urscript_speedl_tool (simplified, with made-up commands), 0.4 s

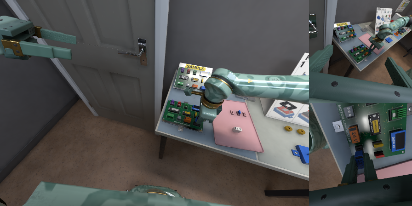R 198 448 257, 0 100 0, 30 0 95, 14. L -212 140 288, 88 37 30, 37 -16 -91, 110. Base. Camera 513, 0 79 61, 100 0 0

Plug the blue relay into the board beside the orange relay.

right: speedl(in_tool([0.001, -0.003, 0.018, 0.00, -0.02, 0.01]), a=5)
right: rq_move(255)
left: speedl(in_tool([0.000, 0.000, 0.000, 0.00, 0.00, 0.00]), a=5)
left: rq_move(0)
set_base([0.000, 0.000, 0.000])
